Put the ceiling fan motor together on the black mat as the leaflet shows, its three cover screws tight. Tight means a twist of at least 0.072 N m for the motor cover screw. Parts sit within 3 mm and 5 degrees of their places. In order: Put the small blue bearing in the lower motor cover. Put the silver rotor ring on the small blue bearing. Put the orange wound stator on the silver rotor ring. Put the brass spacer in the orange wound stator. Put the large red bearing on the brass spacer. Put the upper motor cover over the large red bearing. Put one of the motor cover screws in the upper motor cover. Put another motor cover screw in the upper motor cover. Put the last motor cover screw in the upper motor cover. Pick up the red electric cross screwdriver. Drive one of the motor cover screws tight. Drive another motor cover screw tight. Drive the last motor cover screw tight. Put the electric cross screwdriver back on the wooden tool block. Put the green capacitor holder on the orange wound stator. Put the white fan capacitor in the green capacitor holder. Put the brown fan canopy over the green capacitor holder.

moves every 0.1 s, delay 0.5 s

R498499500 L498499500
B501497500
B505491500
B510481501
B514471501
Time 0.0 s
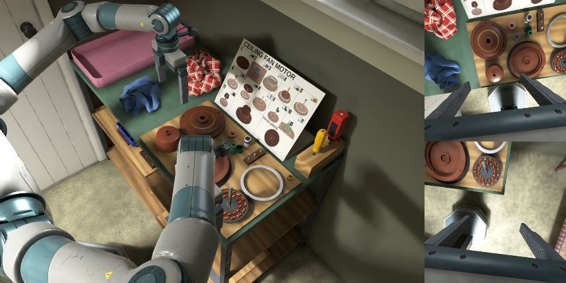C550 R491712362500600500560500420128e483622280 L466703475500600500560500420128e389655507

B518462501
B522454501
B526448502
B528443503
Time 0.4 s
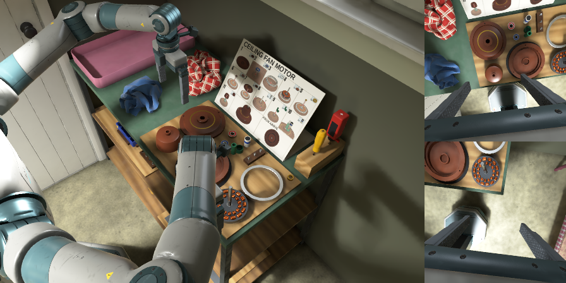C550 R492711362500600500560500420128e484622280 L467703475500600500560500420128e391655506

B530440502
B531437502
B531437502
B531438503
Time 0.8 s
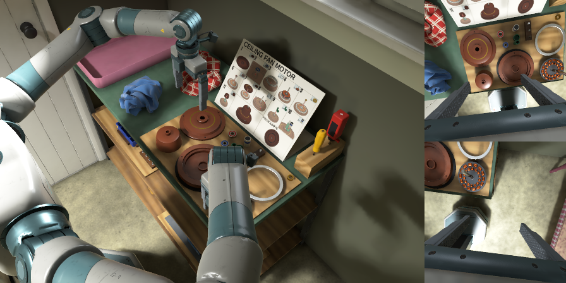C550 R510711354500600500561500421128e499622273 L484703466500600500561500421128e405655499

B529441502
R498498501 B527445502
B524451501
B521457501
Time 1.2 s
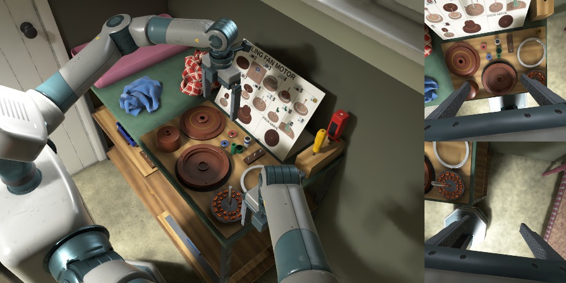C550 R535712342500600500561500421128e525622261 L509703455500600500561500421128e429655487

B517465501
B512475501
B508485501
hold
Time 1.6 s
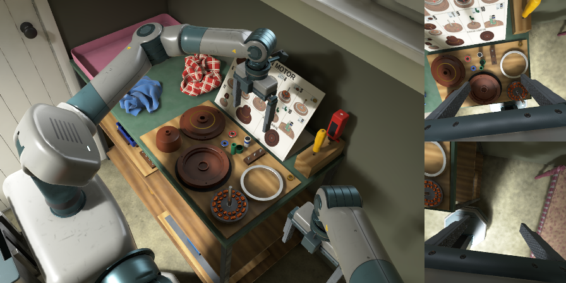C550 R560712331500600500562500421128e550622250 L532703443500600500562500421128e453655475

hold
hold
hold
hold
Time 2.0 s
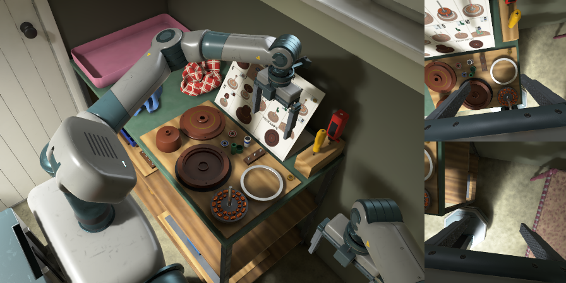C550 R573712325499600500562501421128e565621243 L546703437499600500562501421128e467655468

L501500499
hold
hold
L497500501
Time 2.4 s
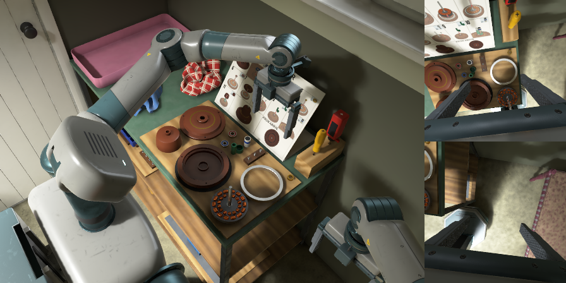C550 R573711325500600500562500422128e567621243 L545703438500600500562500422128e468655467

L492505506500504500500e493498504
L486512512500508500460e485498509
L476523521500512500460e473505517
L468533527500514500460
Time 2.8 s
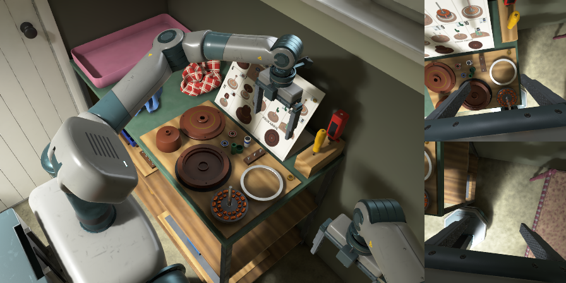C550 R574712325500600500562500422128e567622243 L546703437500600500562500422128e469655467

L463541531500515500460
L463544532500515500461
L464546531500515500500
L465547530500514500500
